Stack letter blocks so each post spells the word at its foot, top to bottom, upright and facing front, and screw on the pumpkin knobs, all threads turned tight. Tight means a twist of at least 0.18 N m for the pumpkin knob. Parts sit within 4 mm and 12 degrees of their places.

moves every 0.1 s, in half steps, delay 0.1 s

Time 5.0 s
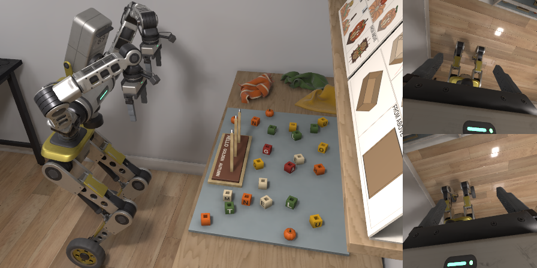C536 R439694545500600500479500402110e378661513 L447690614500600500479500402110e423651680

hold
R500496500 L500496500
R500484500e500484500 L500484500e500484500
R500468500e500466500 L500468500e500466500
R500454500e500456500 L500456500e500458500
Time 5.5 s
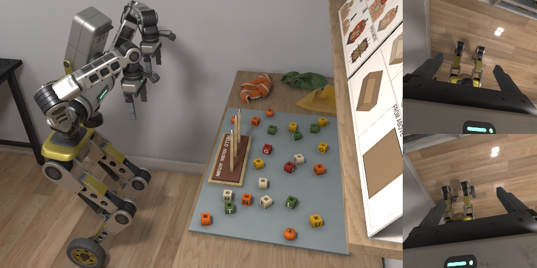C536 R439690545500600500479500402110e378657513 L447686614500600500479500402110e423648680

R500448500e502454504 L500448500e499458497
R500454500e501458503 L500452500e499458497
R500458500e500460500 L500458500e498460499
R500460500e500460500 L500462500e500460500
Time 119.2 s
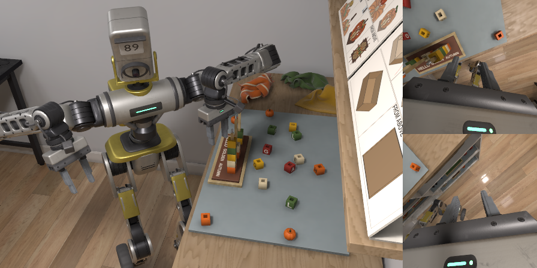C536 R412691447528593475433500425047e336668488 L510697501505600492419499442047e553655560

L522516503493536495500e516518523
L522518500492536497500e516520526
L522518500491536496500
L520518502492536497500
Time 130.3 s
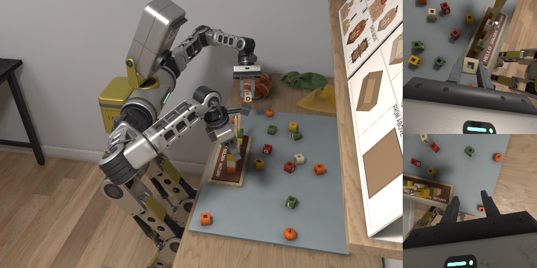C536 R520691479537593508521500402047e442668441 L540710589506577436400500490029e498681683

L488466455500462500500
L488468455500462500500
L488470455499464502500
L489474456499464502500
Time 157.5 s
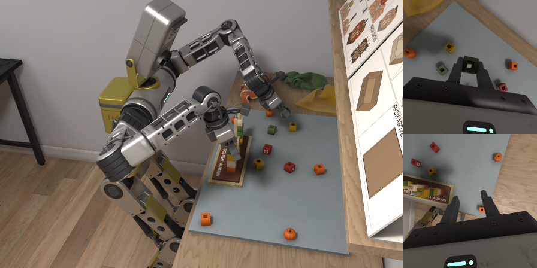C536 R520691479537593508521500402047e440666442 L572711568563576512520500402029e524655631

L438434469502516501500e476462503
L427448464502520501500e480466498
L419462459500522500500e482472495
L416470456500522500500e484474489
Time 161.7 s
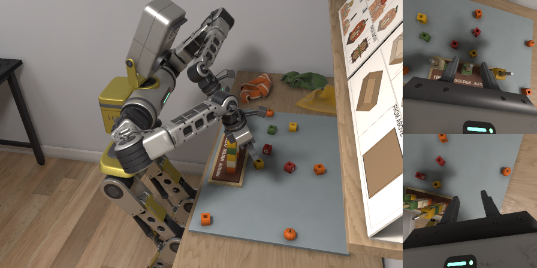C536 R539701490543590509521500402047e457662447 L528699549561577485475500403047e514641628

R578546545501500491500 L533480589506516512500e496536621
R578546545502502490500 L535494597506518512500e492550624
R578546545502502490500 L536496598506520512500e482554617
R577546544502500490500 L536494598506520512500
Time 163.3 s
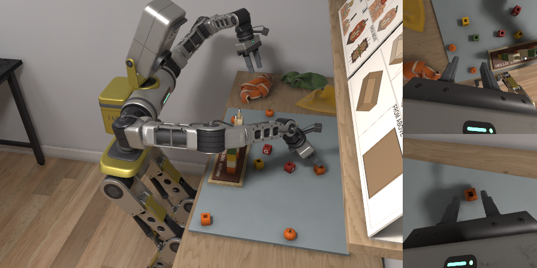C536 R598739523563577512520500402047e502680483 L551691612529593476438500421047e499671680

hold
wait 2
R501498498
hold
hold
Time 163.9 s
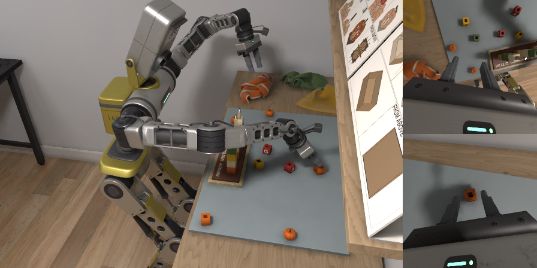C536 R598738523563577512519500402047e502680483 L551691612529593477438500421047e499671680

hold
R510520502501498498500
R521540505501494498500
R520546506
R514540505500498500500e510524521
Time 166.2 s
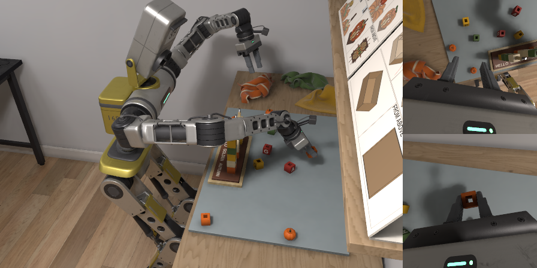C536 R590728532564576509514500401029e500669484 L551691612529593476438500421047e499671680

R440422537502512501500e476438503
R440422537502512501500e474438509
R438424537500510500500
R433434541499512502500
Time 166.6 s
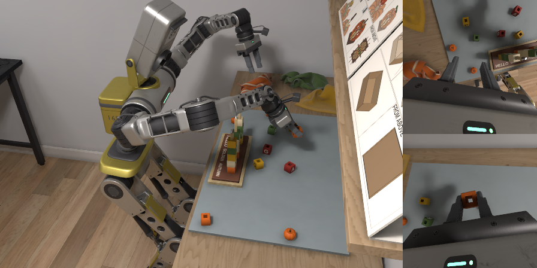C536 R576710540565576504506500400029e494655485 L551691612529593476438500421047e499671680

R426450546499514502500
R419472551500514500500e478454531
R413490552500516500500e481456538
R412496553500516500500e484462545
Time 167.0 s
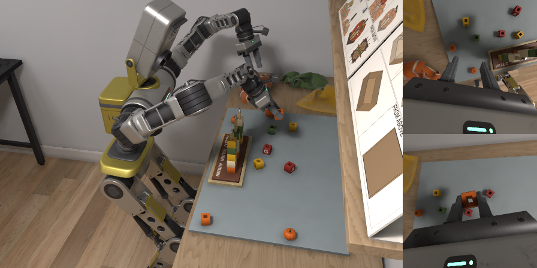C536 R561703550565576497496500400029e489645492 L551691612529593477438500421047e499671680

R414498554500516500500e485466550
R412498553502516501500e486468556
R413498552502516501500e484472557
R429498543500514500500
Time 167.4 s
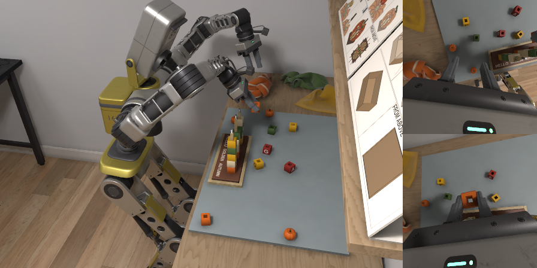C536 R539702563564576489482500402029e485637503 L551691612529593477438500421047e499671680

R448498532499510502500
R474498516
hold
hold
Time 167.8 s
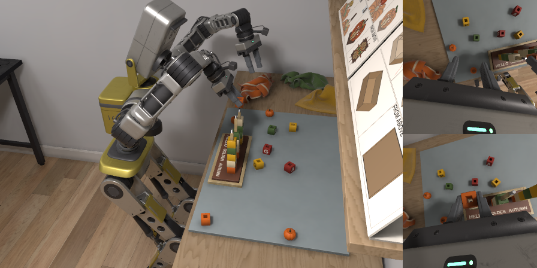C536 R532702567563576485478499403029e484636509 L551691612529593476438500421047e499671680

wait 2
R500500500
R499500502
hold
R501500503
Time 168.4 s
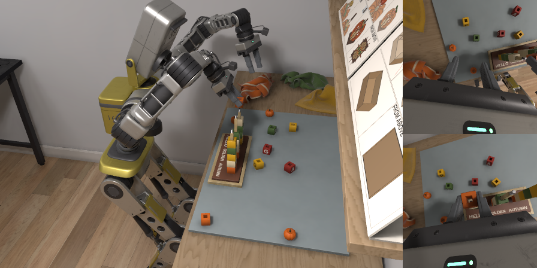C536 R532702567563577486478500402029e484636509 L551691612529593476438500421047e499671680

hold
hold
hold
R500510500
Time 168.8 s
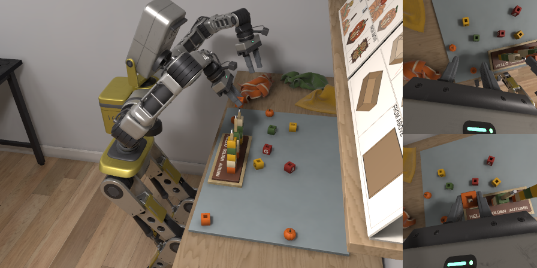C536 R532702568563577486478500402029e484636509 L551691612529593477438500421047e499671680

R502520501
R502526501
R500526500
R498528499
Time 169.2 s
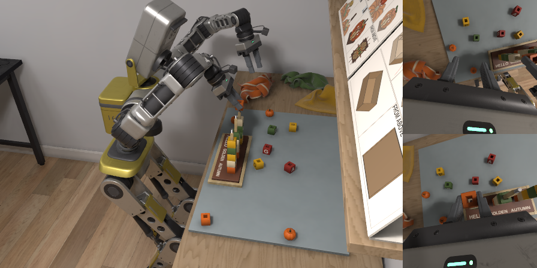C536 R532708568563576486478500402029e486637510 L551691612529593477438500421047e499671680

R500528500
R500526500e505504511
R500526500
R500524500501500498500
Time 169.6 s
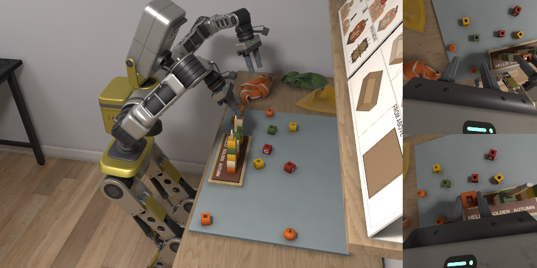C536 R532713568563576486478500402029e488639512 L551691612529593476438500421047e499671680

R500524500
R500514500
hold
hold
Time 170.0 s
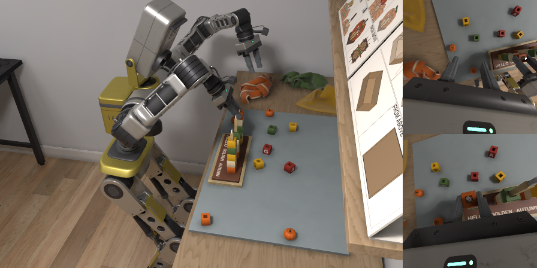C536 R532717568563576486478500402029e489640513 L551691612529593477438500421047e499671680

hold
R500500500500500500518
hold
hold
hold
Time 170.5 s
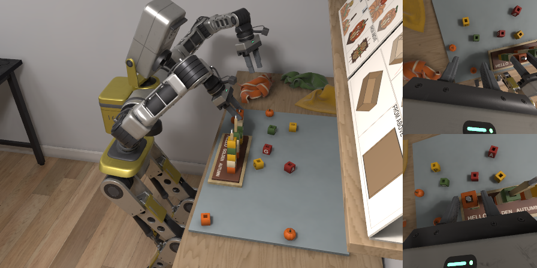C536 R532717568563576486478500402047e489640513 L551691612529593476438500421047e499671680

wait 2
R500472500 L498508472503506502500
R499442497 L497516442507512505500
R500422483501498503500 L495526419510516507500e544466450
R497416466499496504500 L495536406511520508500e551464438
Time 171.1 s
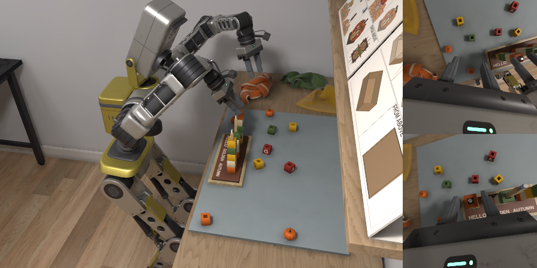C536 R532703565562577487479500402047e485637508 L550696598523595480431501428047e505667673

R492434438501492506500 L495538402511520508500e557472428
R489460414502488508500 L495540402510520510500e556480422
R488480402500486510500 L495540402509522508500e552484414
R486492400499486512500 L494540403511522508500e548490409
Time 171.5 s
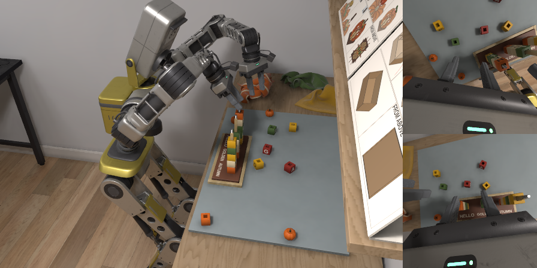C536 R530695549559580492487500401047e478636486 L549704579515598484421502439047e518662656

R486496400499486512500 L494538403511520508500e544494402
R488496399499486512500 L494538403510520507500e539502398
R487496396498488510500 L494538403510520507500e531506395
R486496398498488510500 L494540403510520510500e525512391
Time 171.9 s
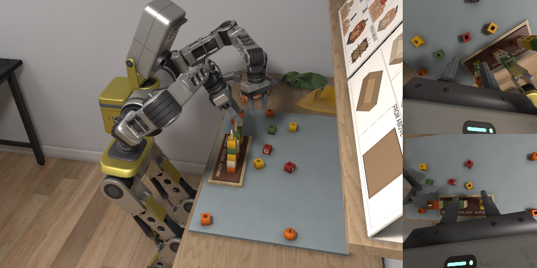C536 R527694527553585498498499400047e467645463 L547712557507599491412502452047e527661632

R485494399499486512500 L494550411509520508500e519522396
R486494398499486512500 L497562420508518506500e512530406
R488494399499486512500 L499578438508514503500e509540424
R488494399499486512500 L498588454506510502500e507544441
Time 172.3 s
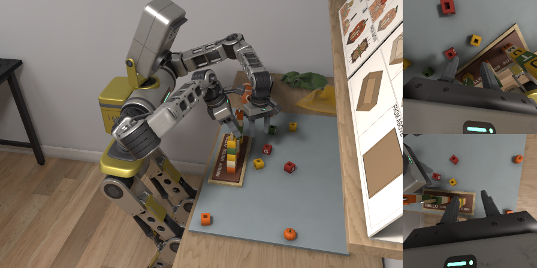C536 R523693501544590504510499401047e453658448 L546729539500600499406500465047e530668611

R488496399499486509500 L498578467503506499500
R485496402499486509500 L499556477502504501500
R487494420499488509500 L501530488500502500500
R492496441500492507500
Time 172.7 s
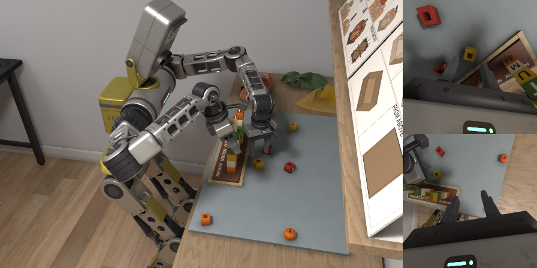C536 R520692483538592508519500402047e443668442 L546739534500600500405500467047e530675604

R497498469
hold
hold
hold
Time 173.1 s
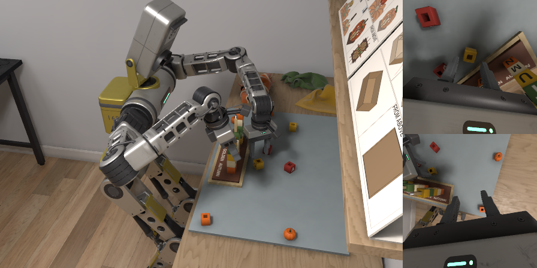C536 R520692479537593508520501402047e442669441 L546739534500600500405500467047e530675604

L500500500
L500504500
L500522500
L500540500500502500500
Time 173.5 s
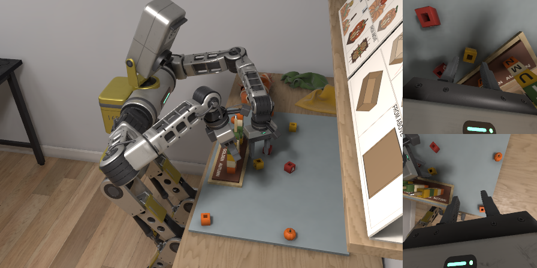C536 R520692479537593508520500402047e442669441 L546743534500600500405500468047e530676604

R500500500 L500544500
L500540500
L500534500
L500528500
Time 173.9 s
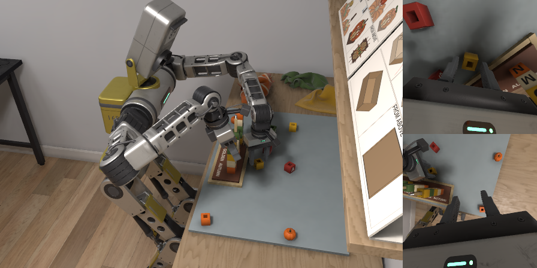C536 R520692479537593508520500402047e442669441 L546751535500600500405500468047e531681604

L500516500
hold
hold
L500500500500500500460
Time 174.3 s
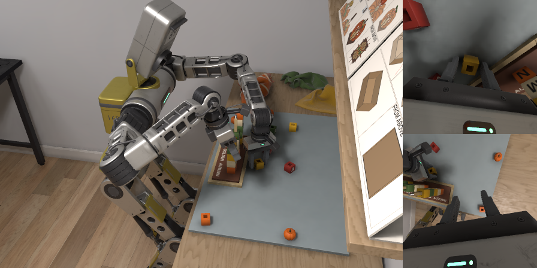C536 R520692479537593508520500402047e442669441 L546752534500600500405500468047e531682604

L500500500500500500460
L500500500500500500461
hold
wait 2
L500472500e498480496
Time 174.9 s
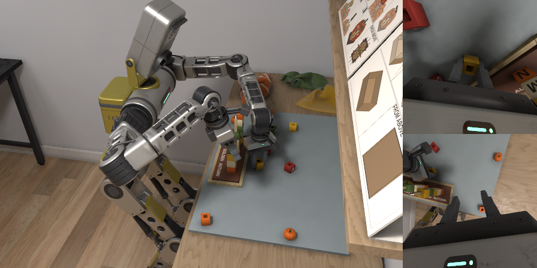C536 R520692479537593508520500402047e442669441 L546752535500600500405500468029e531682604

Re496492502 L500442500e494464501
L497418501500502500500e494456505
L496404502e491452506
L492398504502506501500e488450506
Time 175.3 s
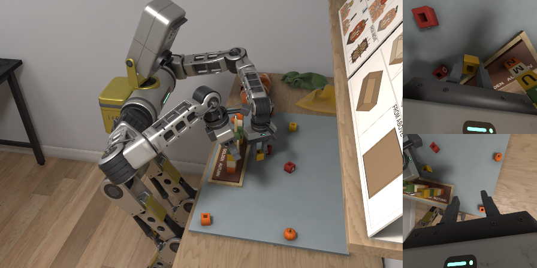C536 R520692479537593508520500402047e442668441 L546733535500600500405500470029e530673605

L487398508502510501500e487452508
L482400512500514500500e488454514
L475402515500518500500e485454514
L473402515500522500500e484456513
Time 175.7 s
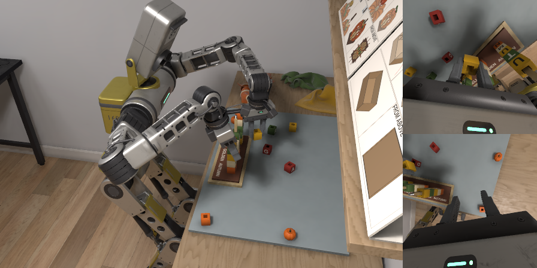C536 R520692479537593508520501402047e442668441 L541710537500600500402500482029e527662608

L470406516500524500500e482458512
L466420520502526501500e484464516
L460438523502530501500e489474519
L457460524500532500500e493482524
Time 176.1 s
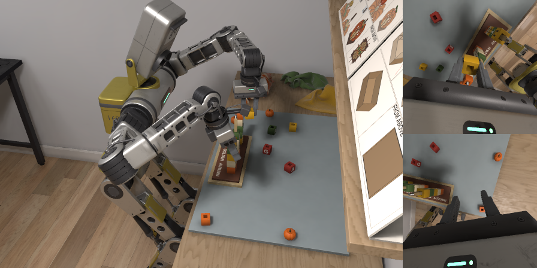C536 R520691479537593508520500402047e442668441 L533694542500600500400500503029e524654611

L456476525499532502500e496488527
L464484521499528502500
L474490516500520500500
L485496507502510501500
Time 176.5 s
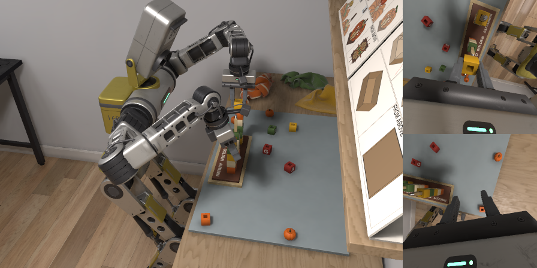C536 R520692479537593508520501402047e442668441 L526691546500600500402500522029e523653617

L496498502502504501500
L500500500
hold
L500504500
L500516500
